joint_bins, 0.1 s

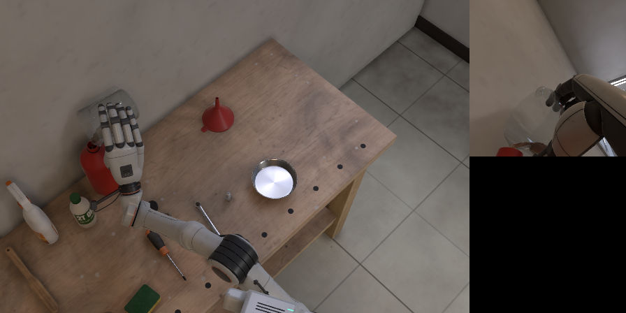R joints -56 41 83 62 -106 12, 628 606 311, 92 36 15, -9 -18 98, 113, tips 21 -6 177, 29 128 178, 5 127 178, -18 124 173, -40 146 147. Torso joints 392. Camera -279 195 1700, 50 2 -87, 3 -100 0

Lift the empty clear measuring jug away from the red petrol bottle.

128 128 128 128 127 128 183 128 128 128 128 128 128 128 128 128 128 128 128 128 128 128 128
